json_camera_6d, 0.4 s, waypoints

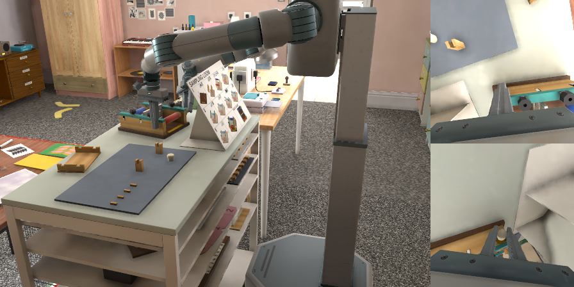R -133 -156 2075, -2 87 -49, 75 -31 -58, 24. L -258 -76 1871, 2 92 38, -88 -17 45, 0. Base. Camera 698, -2 -92 -38
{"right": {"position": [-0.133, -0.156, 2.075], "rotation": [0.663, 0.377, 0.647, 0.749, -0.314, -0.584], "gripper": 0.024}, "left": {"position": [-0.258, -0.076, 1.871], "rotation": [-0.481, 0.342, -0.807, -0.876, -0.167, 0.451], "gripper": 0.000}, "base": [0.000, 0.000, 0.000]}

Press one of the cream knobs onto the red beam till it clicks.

{"right": {"position": [-0.137, -0.153, 2.069], "rotation": [0.662, 0.378, 0.647, 0.749, -0.314, -0.584], "gripper": 0.001}, "left": {"position": [-0.256, -0.078, 1.873], "rotation": [-0.481, 0.342, -0.807, -0.877, -0.167, 0.451], "gripper": 0.000}, "base": [0.000, 0.000, 0.000]}
